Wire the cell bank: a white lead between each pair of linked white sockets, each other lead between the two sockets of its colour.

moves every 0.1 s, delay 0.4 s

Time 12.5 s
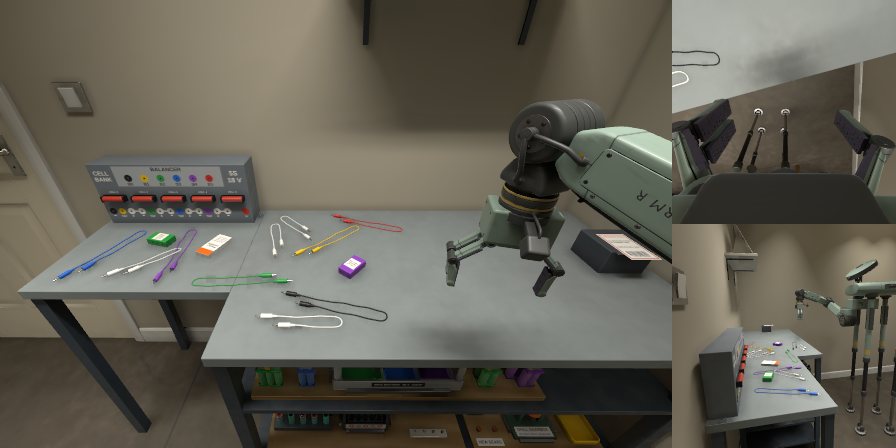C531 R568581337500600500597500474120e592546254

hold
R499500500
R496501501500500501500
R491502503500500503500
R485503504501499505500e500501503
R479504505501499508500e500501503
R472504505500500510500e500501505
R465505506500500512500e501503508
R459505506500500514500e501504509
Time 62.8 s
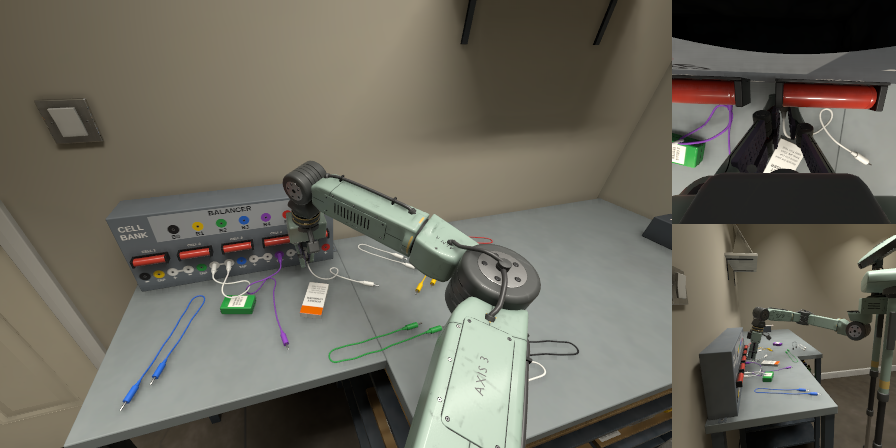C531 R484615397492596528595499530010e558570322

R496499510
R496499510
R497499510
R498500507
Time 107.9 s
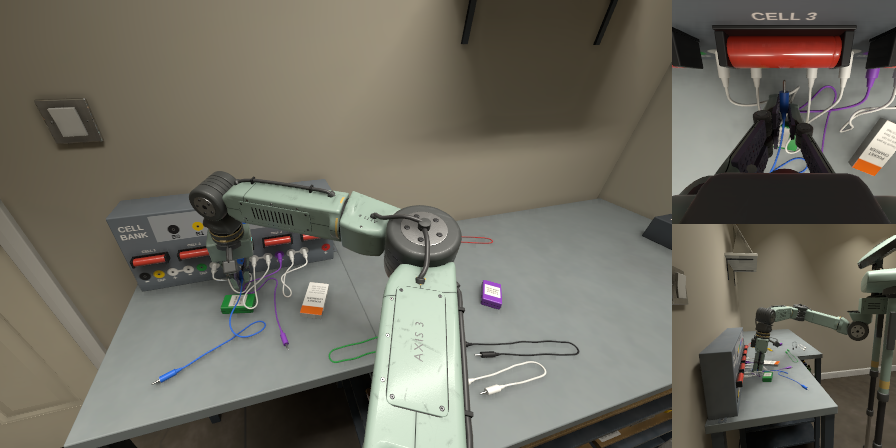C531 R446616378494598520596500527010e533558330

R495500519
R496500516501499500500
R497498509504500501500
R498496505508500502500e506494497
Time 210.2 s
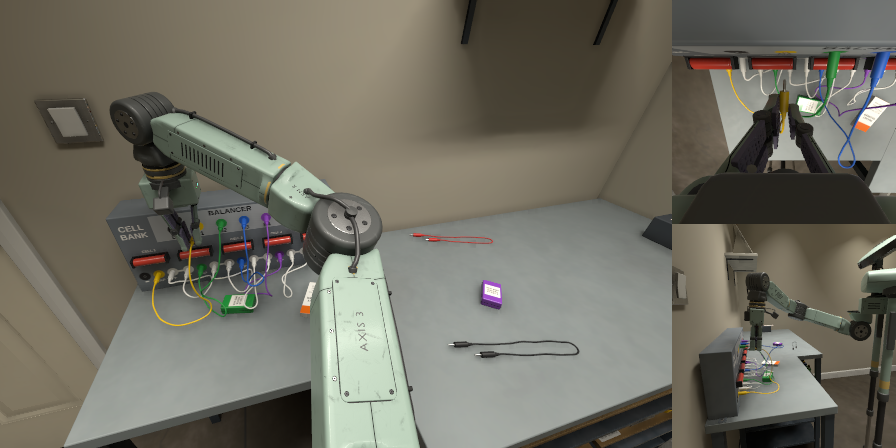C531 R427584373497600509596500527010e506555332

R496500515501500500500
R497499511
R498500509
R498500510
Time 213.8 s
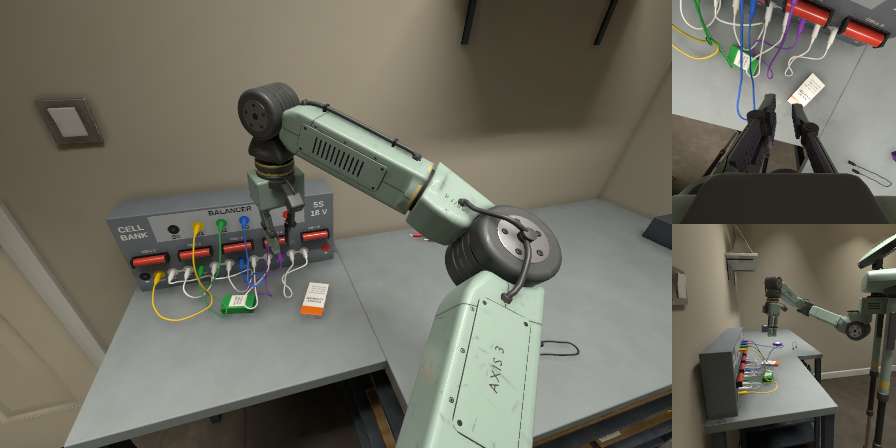C531 R484580364494599509581500558021e559552316

R561506482499489500500e535503454
R560507483499489500500e530501452
R560509483499488499500e526505454
R559512483500485499500e522504453
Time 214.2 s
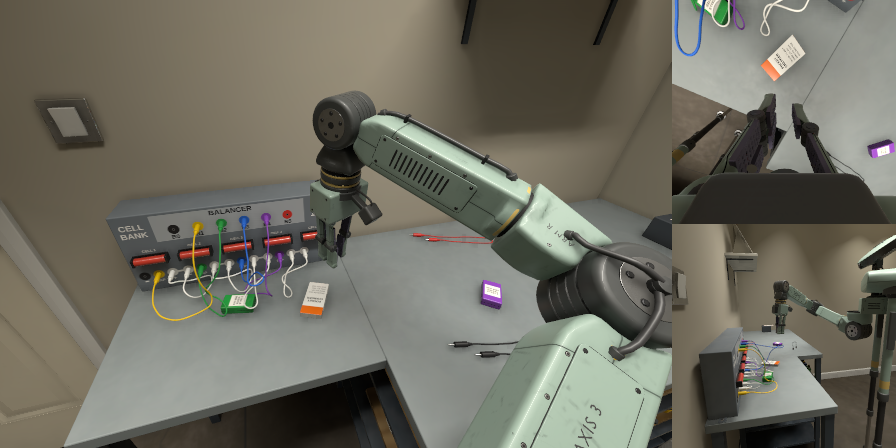C531 R507582358493599508573499568021e574554303

R557516483500482500500e518505455
R558520483499479499500e515505456
R556523484499477499500e512511463
R555525485500476499500e509509465
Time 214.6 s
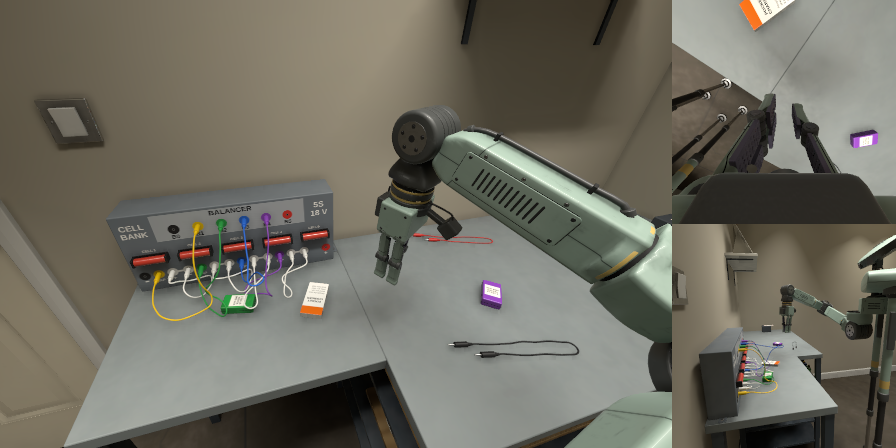C531 R533585351492600506560500580021e588555282

R556526484500475499518e508512467
R553524484500476499500e504504471
R548523486500478500500e503506478
R536521490500483499500e503510486
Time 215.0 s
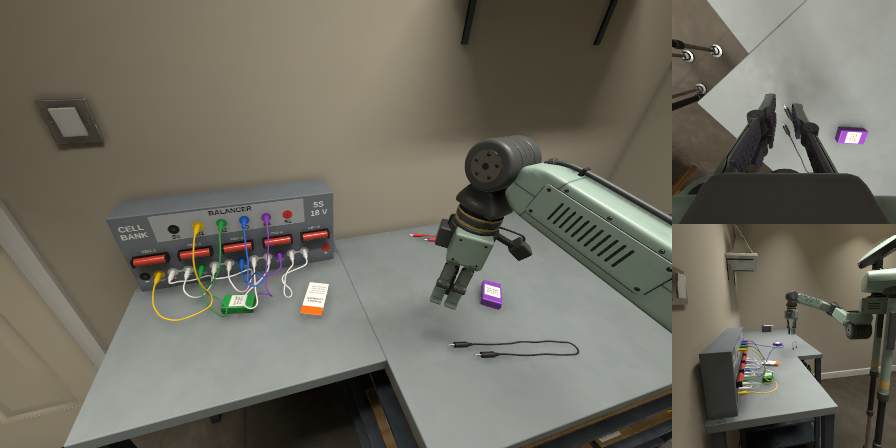C531 R557594344491600503532500595021e595558264

R524520493500489499500e503512491
R511516497500495499500e502510496
R503513499e502509497
R500508500e501505500
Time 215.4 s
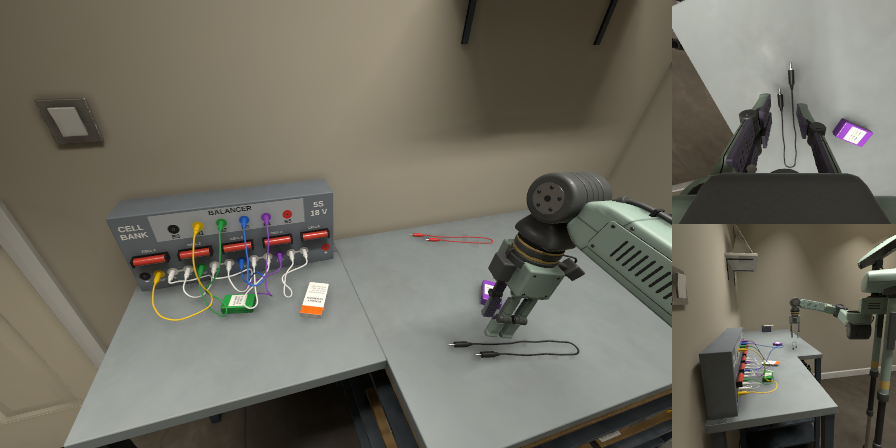C531 R580606338491600500497500600039e598564250

hold
hold
hold
R500507500500501500484
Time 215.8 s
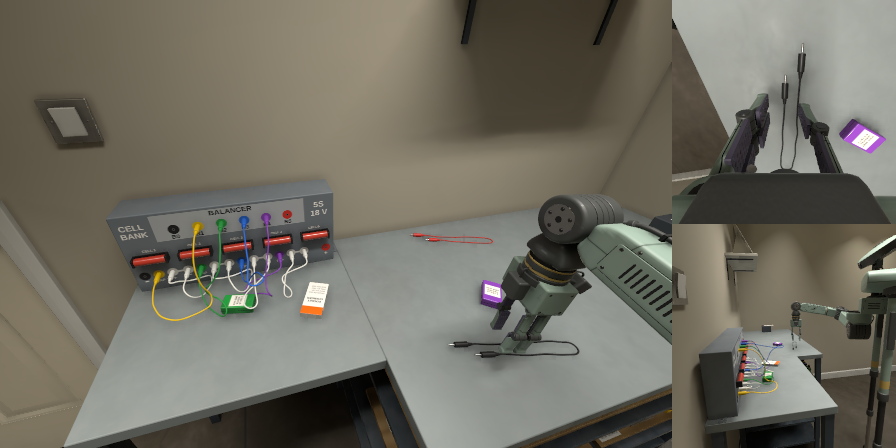C531 R583611337491600500493500600039e599567249

R500514500500502500500
R500522499500502500500
R501526499500502500500e502512495
R501524499e501509497
R500517500500501500500
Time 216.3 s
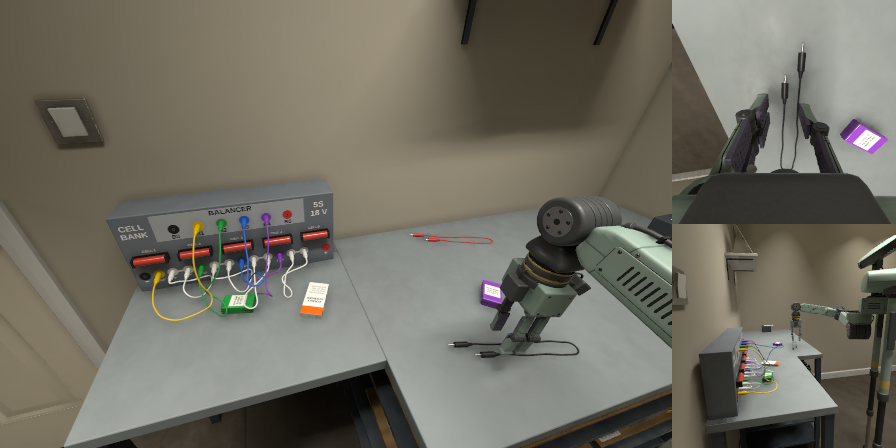C531 R583613337491600500494500600037e599569248

R500508500
R500502500
R500501500500500500478
hold
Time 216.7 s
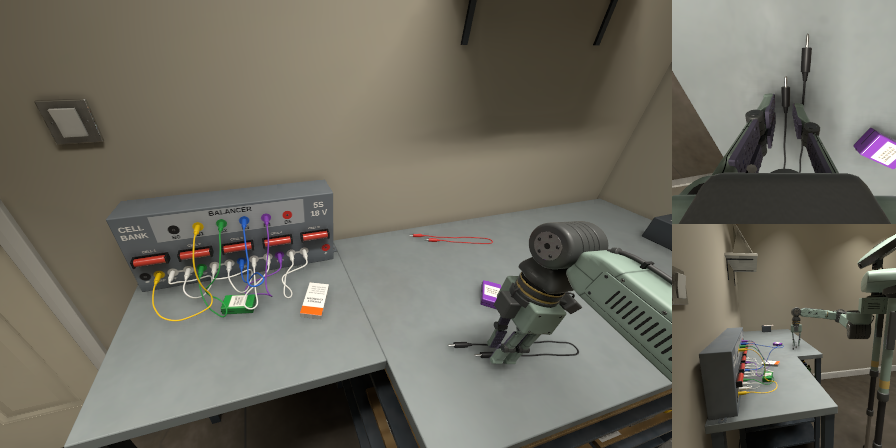C531 R584623336491600500496500600023e600573247

hold
hold
hold
hold
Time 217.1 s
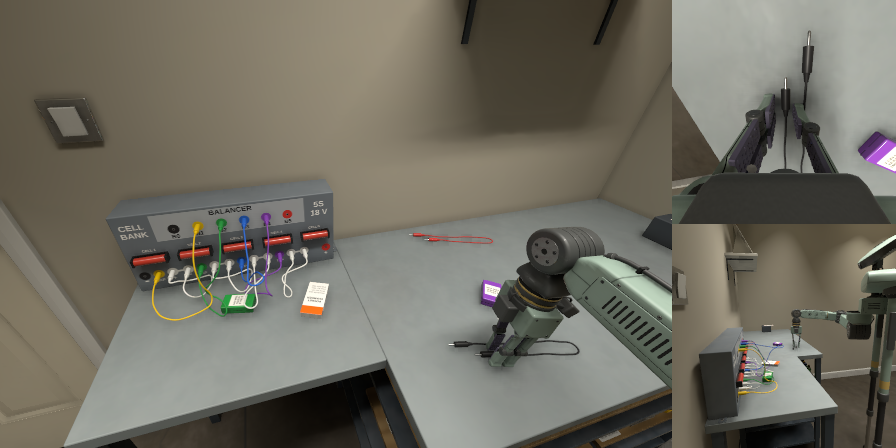C531 R584624336492600500497500600020e600573247

hold
hold
hold
hold
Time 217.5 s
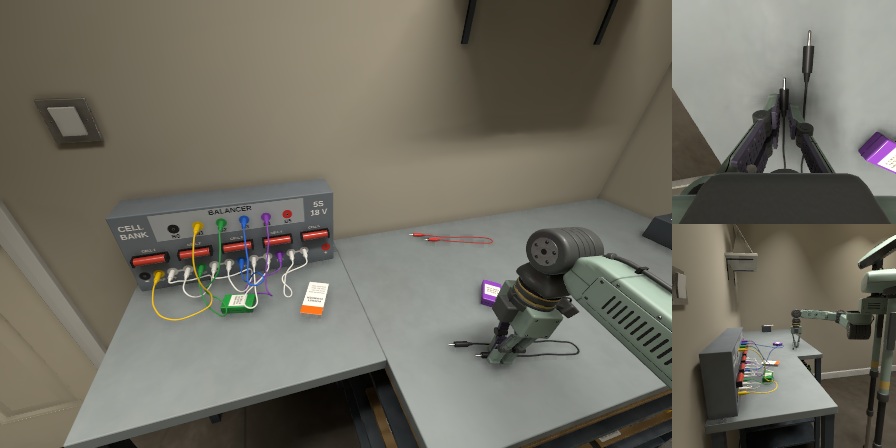C531 R584624336491600500497500600011e600573247

R500494500
R500485500
R498471500500501500500
R494460500500503500500e497478503
R487450501500508501500e495470504
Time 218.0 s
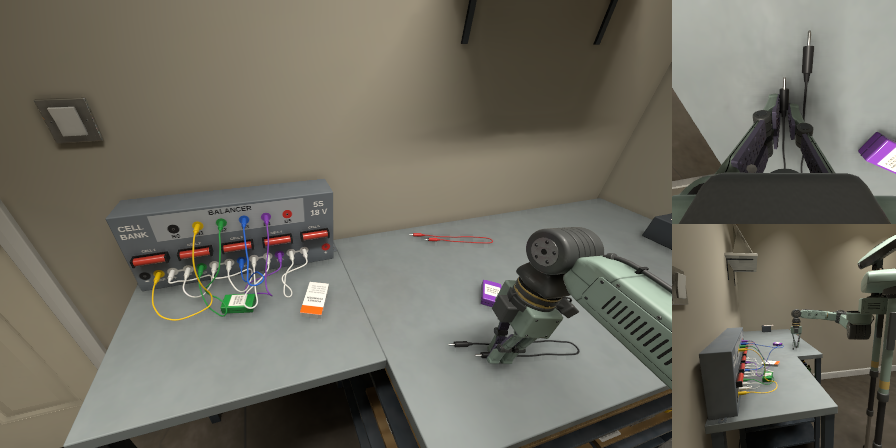C531 R584624336491600500497500600010e600573247

R481444501500512501500e493467506
R478442501500513502500e491466507
R474442502500514502500e489465507
R466449502500514502500e488467508
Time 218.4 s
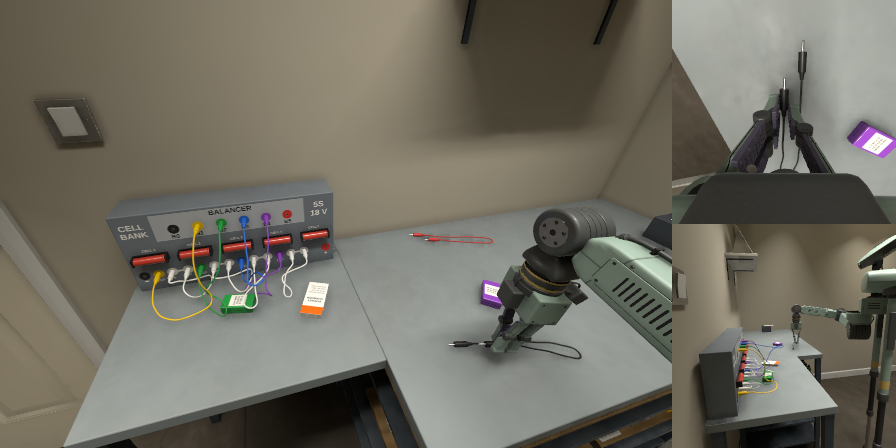C531 R582611336491600500500500600010e599565248

R455457502500514501500e487469509
R445473501500512501500e488474510
R440487501500511502500e493487515
R436495501500510502500e496496523
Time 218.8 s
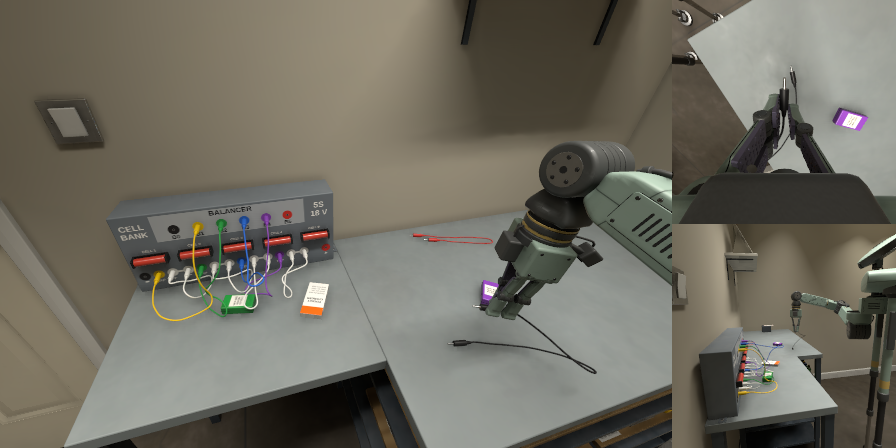C531 R571586337489599503520499598010e594550251

R434499501500509502500e497503531
R435501501500508502500e495504536
R435501501500509502500e491501539
R436500501501509501500e488502543
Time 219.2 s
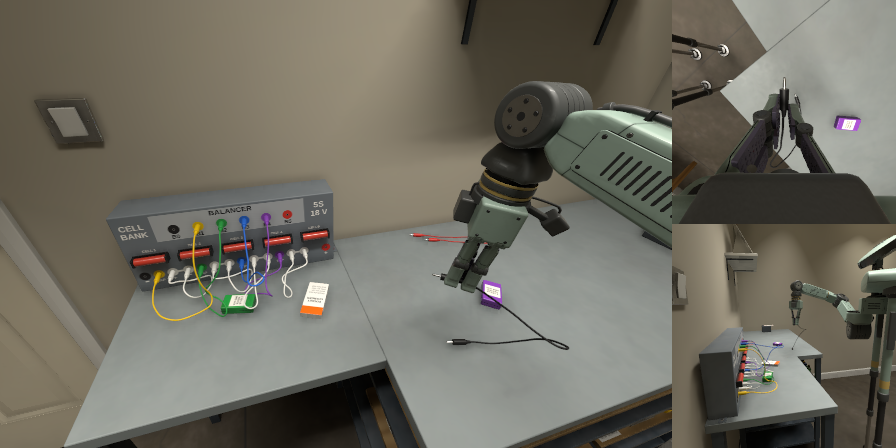C531 R551576337489599505535499594010e591543255

R434501501501509501500e484505550
R436501501501508501500e478500549
R437500501500508502500e473499549
R435500501501509502500e467503553
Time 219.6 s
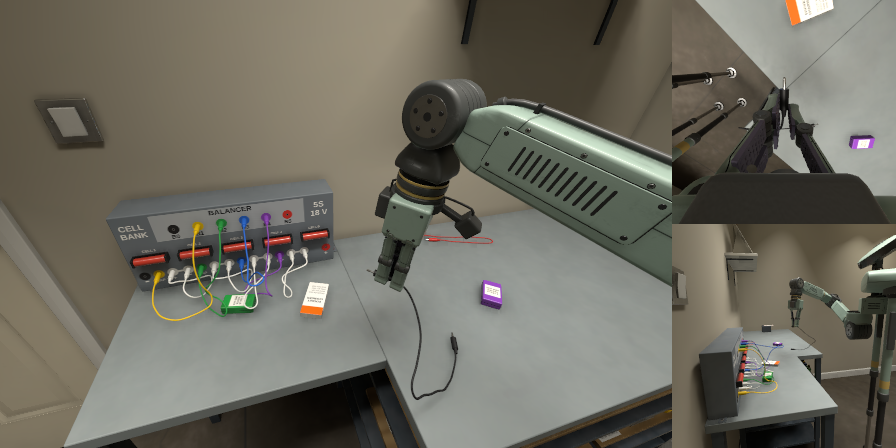C531 R523575337488599506548500588010e588543269

R435501502501509501500e461501551
R435500501501509501500e455500548
R436499501501509502500e450504547
R437500501501509502500e448499538
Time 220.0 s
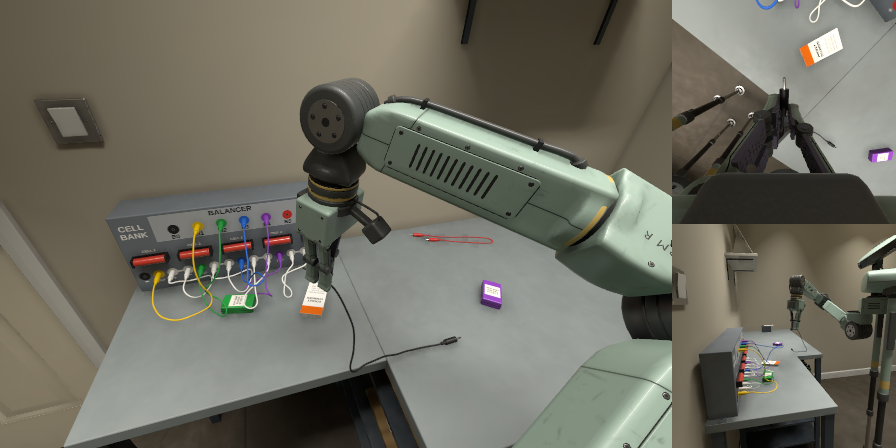C531 R496575337489599508558500581010e578542290

R436501502501509501500e444500534
R436500501501509501500e441498528
R436500501501509501500e438504526
R435500502501509501500e437501519
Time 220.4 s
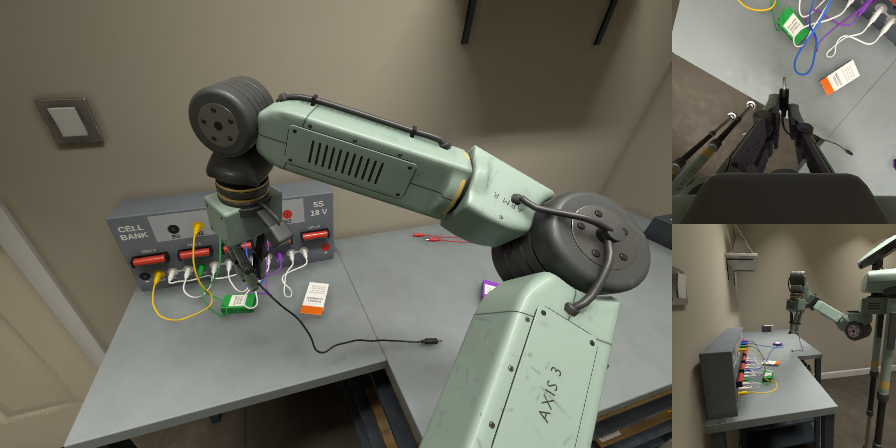C531 R464575337489599511570500572010e552542315

R434501502501509501500
R437500502502509501500e437502507
R435500502502509502500e434507504
R436501503501508502500e436503496
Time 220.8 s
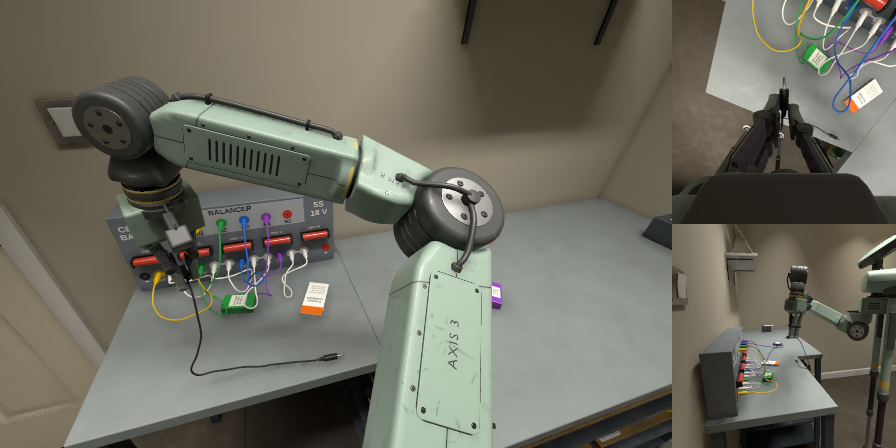C531 R436575337490599513579500562010e525543326

R437501502502508501500e437499489
R436500502503509502500e436501484
R436500503503509502500e437501477
R437501503503509503500
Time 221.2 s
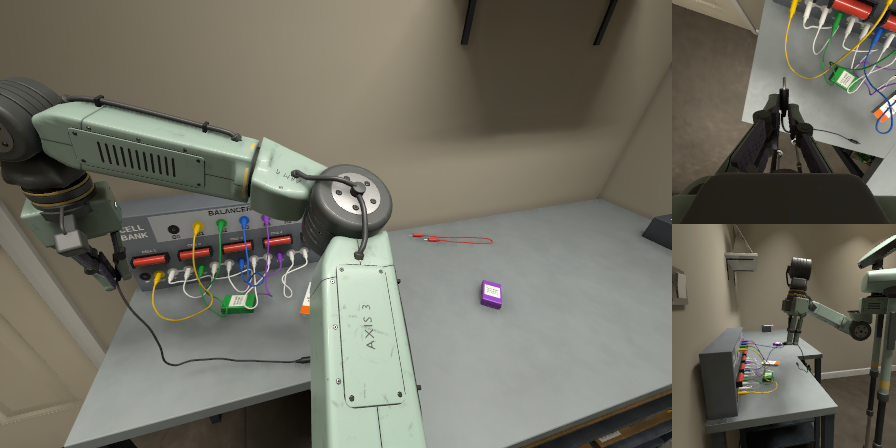C531 R412575337491598515585500552010e503543327

R441501503503508505500
R448507507503508505500
R461515511503508504500
R487525516502506501500
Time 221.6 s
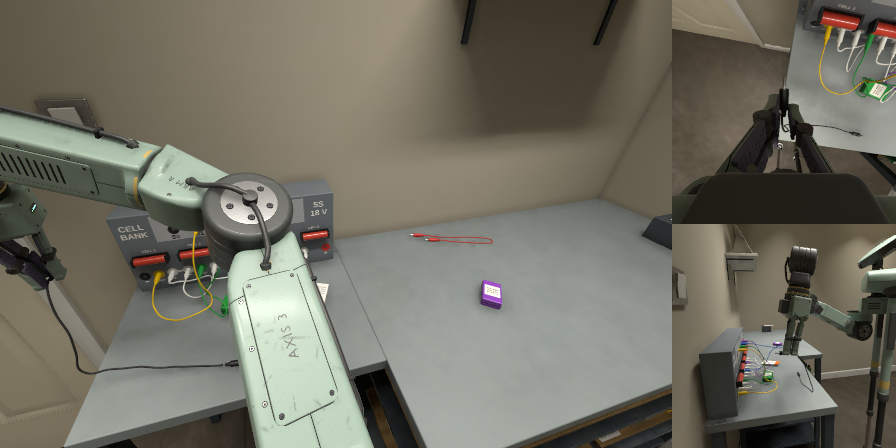C531 R385575337492598518591500541010e475543320

R513533520501503499500e517511520
R533538524499501498500e536510534
R541539523497500497500e542511534
R544540522497500497500
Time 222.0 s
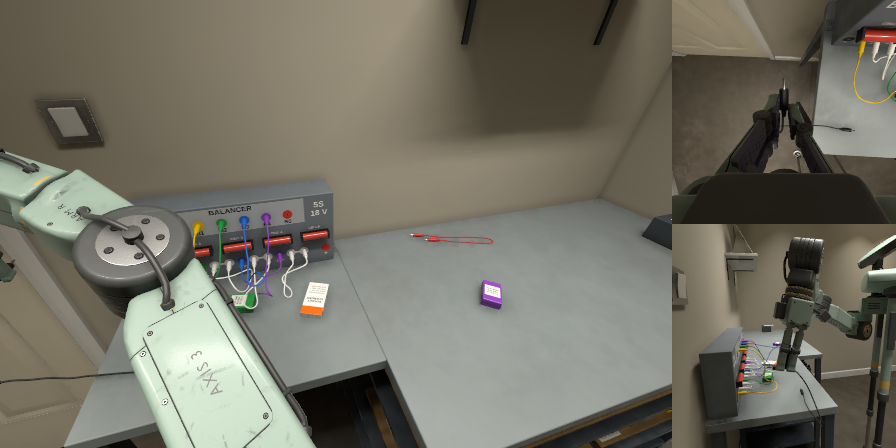C531 R363578338490597522595504530010e453548307

R545541521
R541538520
R533531517
R519518510
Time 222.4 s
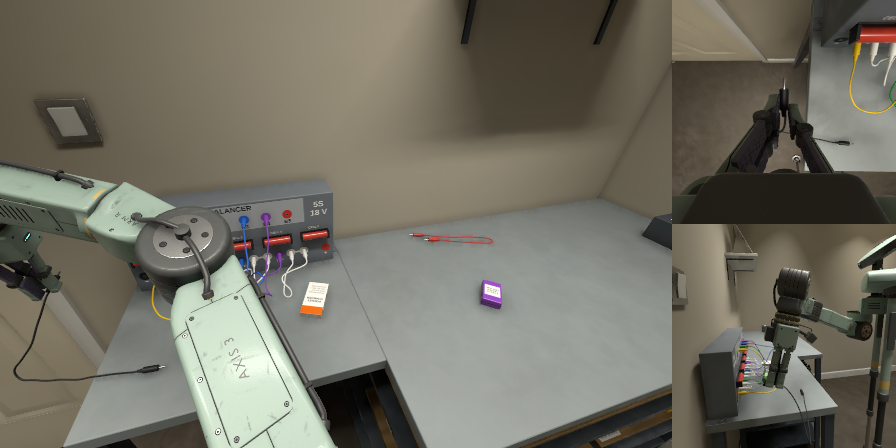C531 R375595348493597521596501527010e469554322

hold
R500500500500500499500
hold
hold
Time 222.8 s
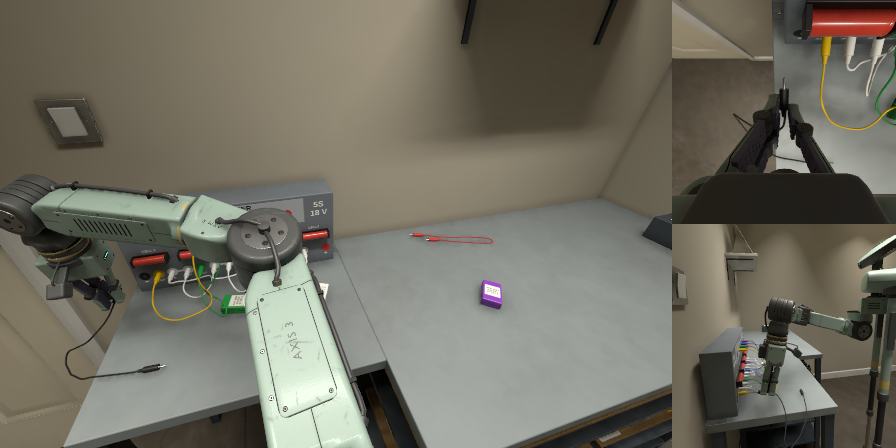C531 R391610355494598520596501527010e484560330

R501504505
R503509512
R502511515e501504501
R500509514
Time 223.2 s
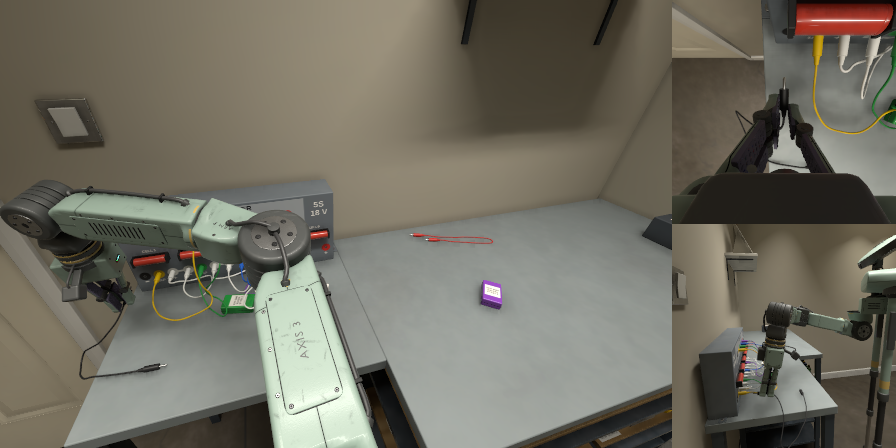C531 R391611356495598520596500527010e484560330

R498504508
R499502503
hold
hold
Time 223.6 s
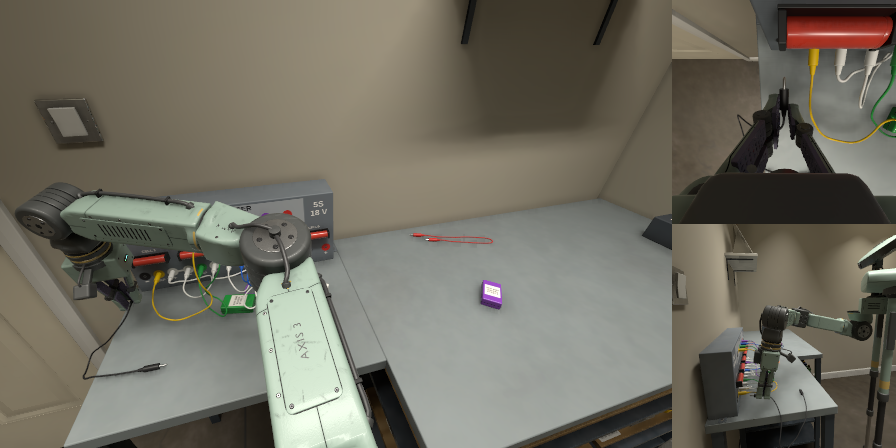C531 R392614360495598520596500527010e484562330

R498500510500499500500
R496500519500497500500
R496501520
R496500516
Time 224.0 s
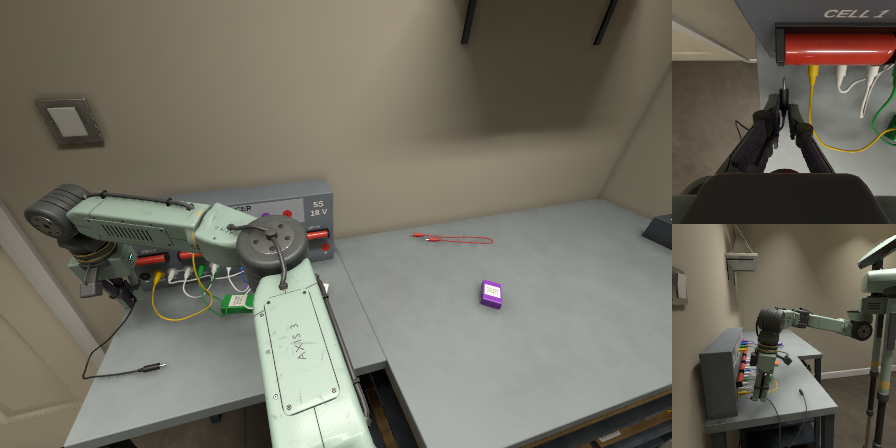C531 R392615362495598520596500527010e483562330

R497498510504500501500
R498497505508500503500
R499497504513500504500e517490503
R500499503515500505500
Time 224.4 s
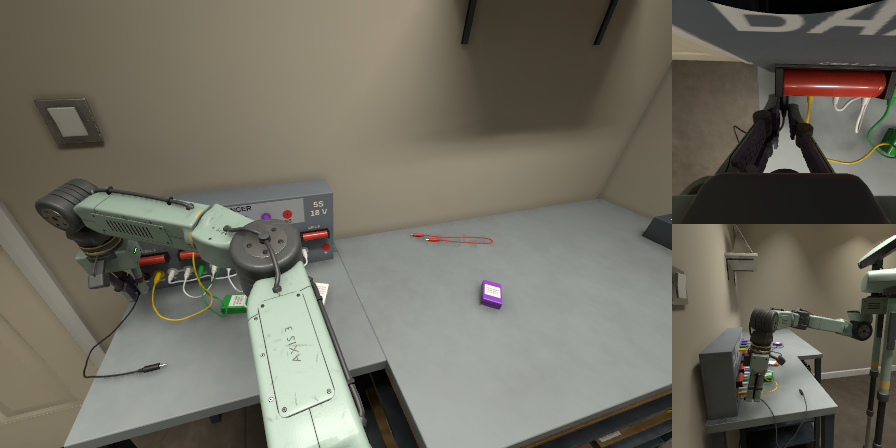C531 R390615369494598520596500530010e479564329

R500499502515500505500
R499500503514500505500
R498500506510500503500
R498499509
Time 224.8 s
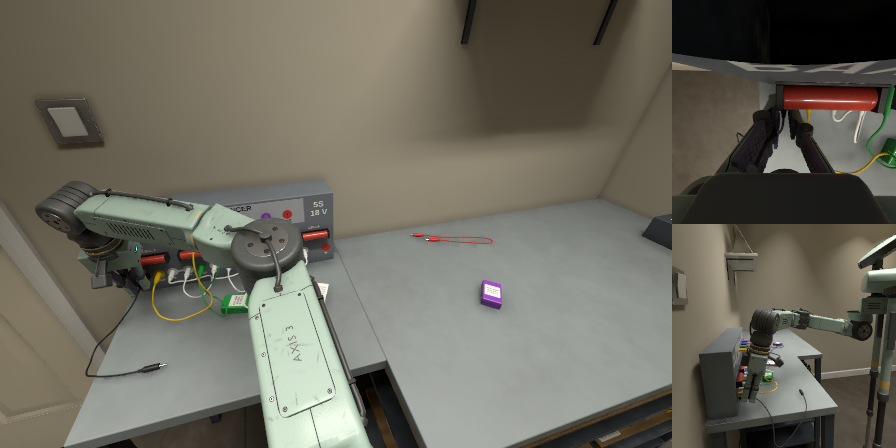C531 R390615370492595529596500529010e482563330

R497499511
R497500508
R498500509
hold
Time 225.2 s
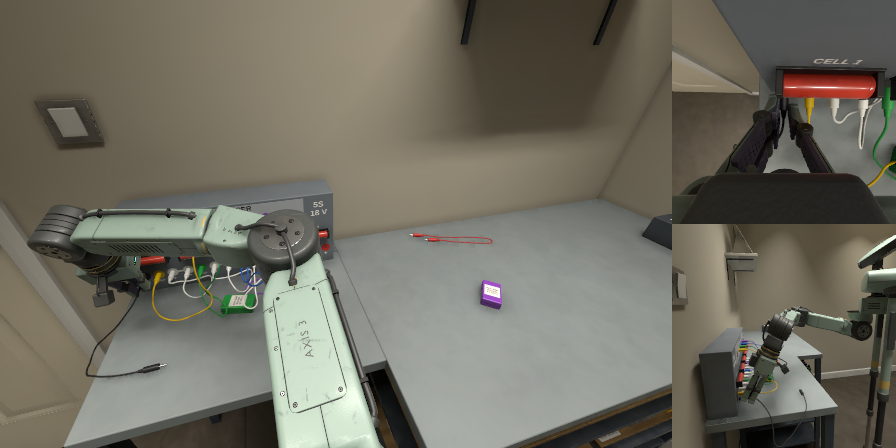C531 R389615371487588545596500529010e487561331

R499500506
R499500503
R499500502
R500500502
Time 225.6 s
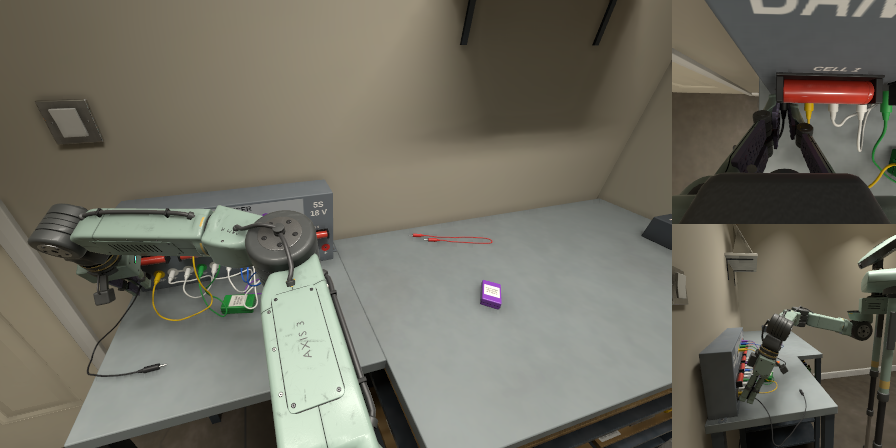C531 R389615372487589545596499529010e486561331

hold
hold
R500500501501500501510
R500499499
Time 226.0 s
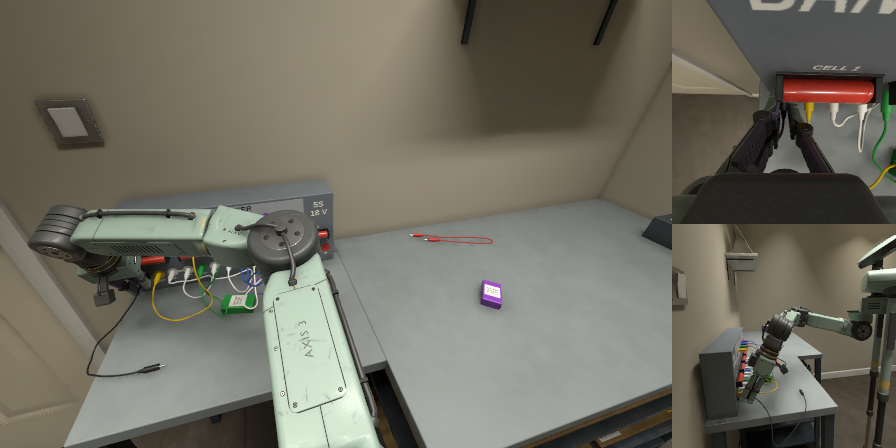C531 R389615371486588546596500529010e487561331

R501494496e502493499
R503488490500501500506e503490498
R507480481499506499500e502483495
R511475471496513499500
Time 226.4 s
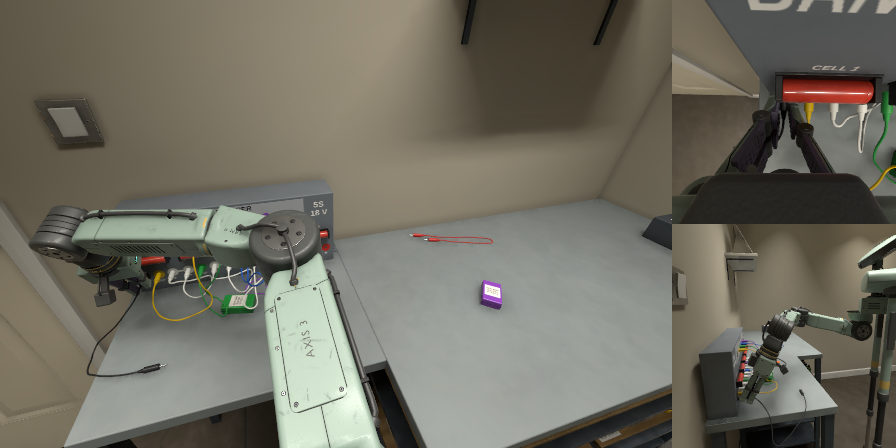C531 R389615371486588546596500529016e488561331

R514472463493524499500
R518475458490534500500
R520478457488540501500e488486491
R521482458487541502500e494488493
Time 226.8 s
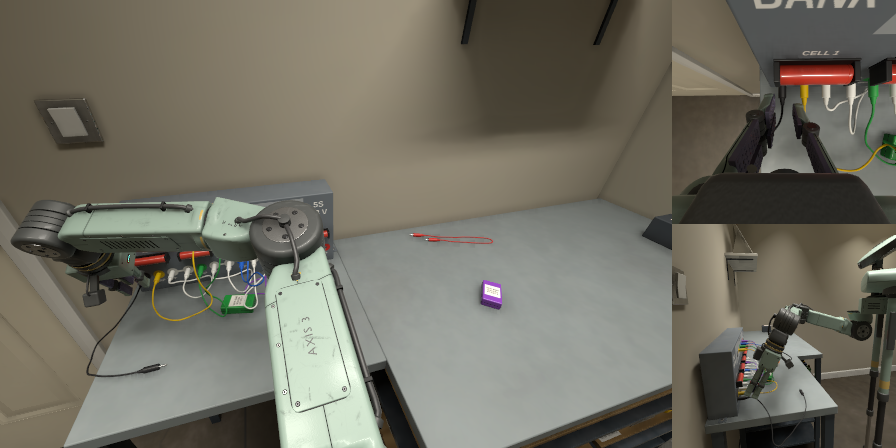C531 R392609366489588546597500524022e489557330

R524491460487543504500e504495499
R526502463488544506516e515500504
R524514466490542507500e522505508
R519521468491538507500e524508509
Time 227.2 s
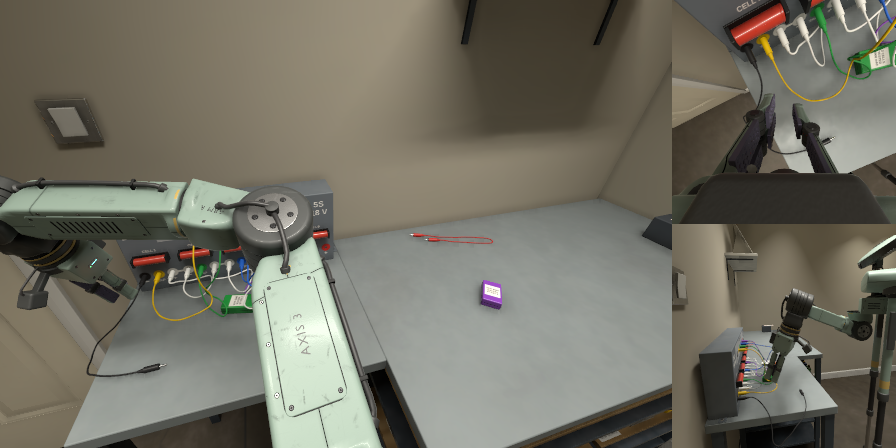C531 R399599349507594533597502475022e485550327

R514524473493530506500
R509522482496521505500
R504518491498511503500
R502515497498504501500
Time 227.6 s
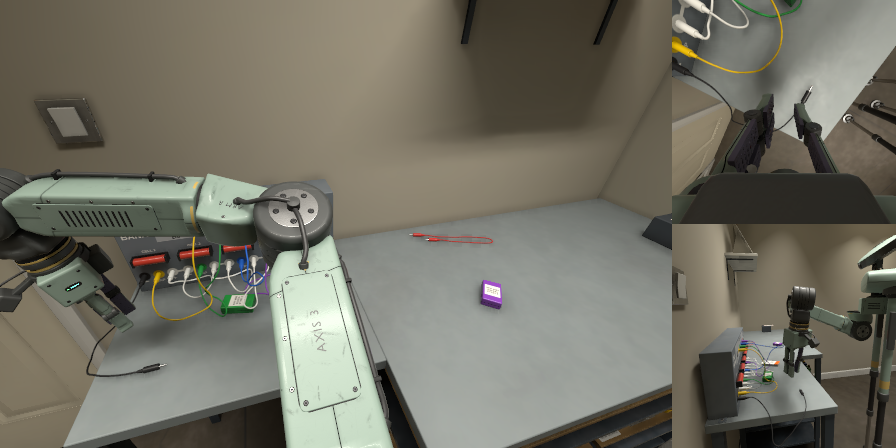C531 R409601333512599512565502424029e491549328

R501509499
R500504500
hold
hold
